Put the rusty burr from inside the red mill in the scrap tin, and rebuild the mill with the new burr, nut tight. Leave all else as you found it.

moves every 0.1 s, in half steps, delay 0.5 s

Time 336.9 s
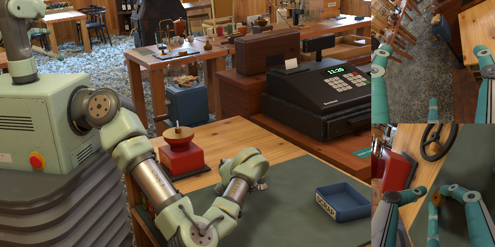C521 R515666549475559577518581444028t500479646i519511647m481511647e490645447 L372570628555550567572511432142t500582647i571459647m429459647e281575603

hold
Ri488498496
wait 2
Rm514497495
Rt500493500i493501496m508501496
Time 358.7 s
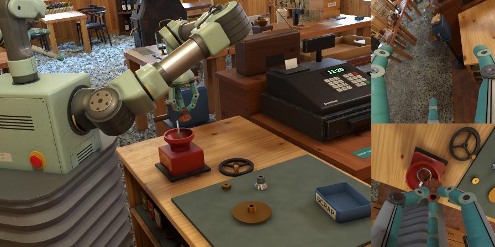C521 R489617586503600506531505405017t500484647i514508647m485508646e523543526 L372570629555550566572511432142t500582647i571459647m429459647e280575603

R616498404508504464500
R619498405498504471500
R619498405490504478500t499514493i483492490
R617498408485504485500e497672447
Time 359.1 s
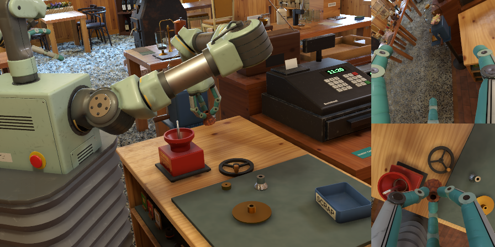C521 R508617572520595522533515407017t500484647i514508647m485508646e531551501 L372570628555550567572511432142t500582647i571459647m429459647e280575602

R604502415485504490500e488644465
R594504421485506492500e484594461
R588504423486506491500e479550452
R589504421486506491500e477522444
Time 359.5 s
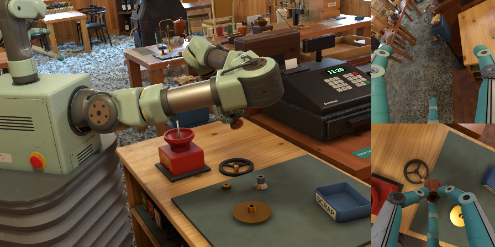C521 R527616558536589527534514407017t500484647i514508647m485508646e534569480 L372570628555550567572511432142t500582647i571459647m429459647e280575603

R593502419486504491500e476508442
R601508414486504494500e475506445
R609512412485504497500e476506447
R615520409486504508500
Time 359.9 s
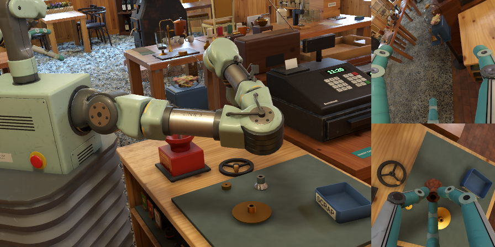C521 R543617546542589521533506406017t500484647i514509647m485508646e533593472 L373570628555550567572511432142t500582647i571459647m429459647e280575603

R617528408484504520500t499514493i484492491m517489489
R612536413484502534500
R604542419486502542500
R595556427489500547500
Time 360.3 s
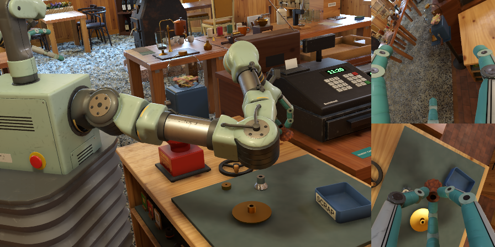C521 R560619532545588513531498405017t500484647i514509647m485508646e528597461 L372570628555550567572511432142t500582647i571459647m429459647e280575603

R585568434492500549500
R570582444495500546500
R554588457496500539500
R534580470498502526500t499514494i485491492
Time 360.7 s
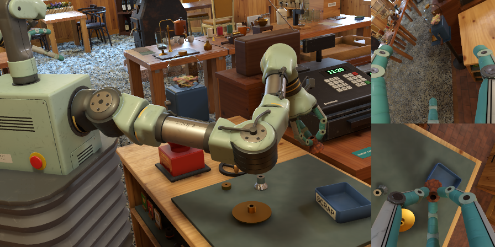C521 R578625519532595504530494405017t500484647i514509647m485508646e527596459 L372570628555550567572511432142t500582647i571459647m429459647e281575603

R519562481499502514500t499514493m518489489
R508538489t499514493
R501518493t499514493
Rt499514493
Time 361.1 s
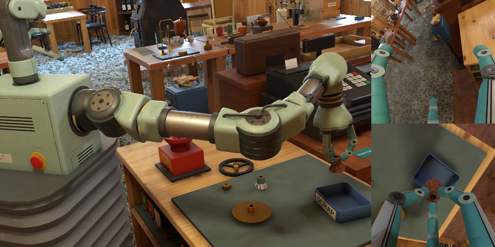C521 R588635511509600501532498405017t500484647i514509647m485508646e530592464 L373570628555550567572511432142t500582647i571459647m429459647e281575603

Rt499514493
Rt499514493
Rt499514493i485492492
Rt499514493
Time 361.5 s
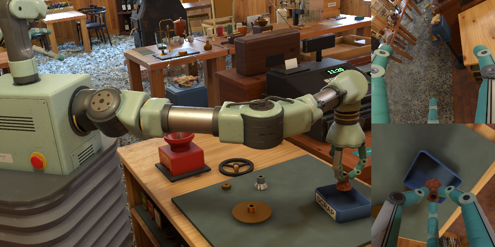C521 R592646508500600500531500405017t500484647i514509647m485508646e532589470 L373570628555550567572511432142t500582647i571459647m429459647e280575603

Rt499514493
Rt499514493
R493494499t499514493
Rt499514493
R493494499t499514493
Rt498514493
R496494500t498514493
Rt498514493
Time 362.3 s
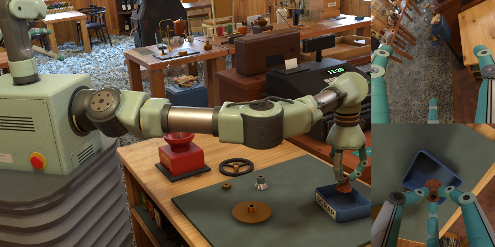C521 R592646508500600500531500405017t500484647i514509647m485508646e532589470 L373570628555550567572511432142t500582647i571459647m429459647e281575603

Rt498514493
R497496499t498514493
R496508497t498514493
R496522497502500499500t498514493
R496544497t498514493
R496558497t498514493
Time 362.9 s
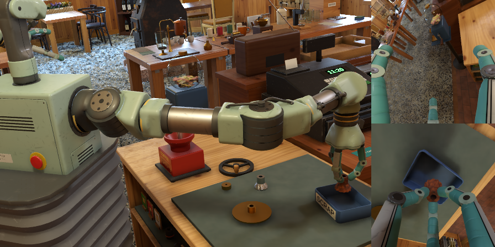C521 R591646508500600500531500405017t500484647i514509647m485508646e532589469 L373570628555550567572511432142t500582647i571459647m429459647e281575603

R496558497t498514493
R497552499t498514493
R497538499t498514493
R497526499t498514493
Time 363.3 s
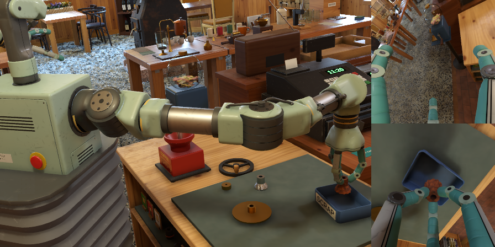C521 R591648508500600500531500405017t500484647i514509647m485508646e532590469 L372570628555550567572511432142t500582647i571459647m429459647e281575603

R496514497t498514493i485493492
Rt498514493
R496498497t498514493
Rt498513493
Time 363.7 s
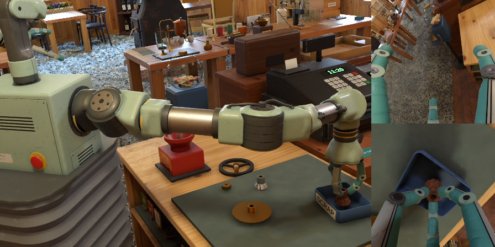C521 R591658508500600500531500405017t500484647i514509647m485508646e532591469 L373570628555550567572511432142t500582647i571459647m429459647e281575603

Rt498513493
Rt498513493
R497496499t499510495i489494494m514491492
R497494499t500504499i496498499m505497498
